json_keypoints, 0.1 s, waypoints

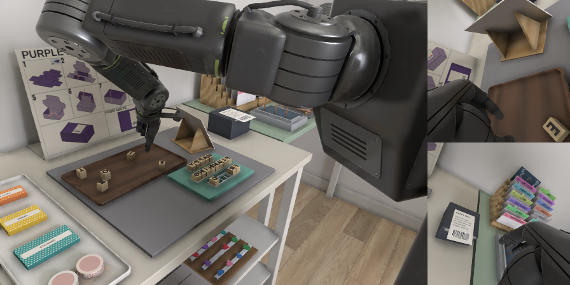R 552 -134 1050, 0 0 -100, 100 0 0, 81, tips 13 -10 103, 18 89 104, 3 90 105, -11 90 102, -24 88 86. L 542 298 869, -2 18 -98, -93 36 9, 14, tips 12 -21 104, 13 -58 105, 5 -37 62, -9 -34 55, -18 -33 49. Base. Camera -247 459 1275, 82 -37 -43, -37 -92 9
{"right": {"points": [552.5, -134.2, 1170.4, 502.0, -134.2, 1050.5, 602.6, -134.3, 1050.3], "thumb": [12.5, -10.3, 103.3], "index": [17.8, 89.0, 104.3], "middle": [3.3, 89.6, 105.3], "ring": [-10.6, 89.9, 102.2], "little": [-23.7, 87.8, 85.8]}, "left": {"points": [545.2, 275.8, 986.8, 526.7, 303.9, 870.4, 558.0, 291.8, 867.3], "thumb": [12.3, -21.1, 104.2], "index": [12.8, -58.1, 105.2], "middle": [5.3, -36.5, 62.3], "ring": [-8.6, -33.7, 55.2], "little": [-17.8, -33.1, 49.0]}, "base": [0.0, 0.0, 0.000]}

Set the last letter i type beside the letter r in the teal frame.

{"right": {"points": [552.9, -134.7, 1170.9, 502.5, -134.7, 1050.9, 603.1, -134.9, 1050.8]}, "left": {"points": [558.3, 321.5, 974.3, 556.9, 351.2, 856.9, 585.2, 333.5, 856.8], "thumb": [12.5, -21.8, 104.2], "index": [12.8, -57.3, 105.2], "middle": [5.2, -35.8, 62.0], "ring": [-8.7, -33.0, 54.6], "little": [-17.5, -33.1, 48.8]}, "base": [0.0, -0.2, 0.000]}
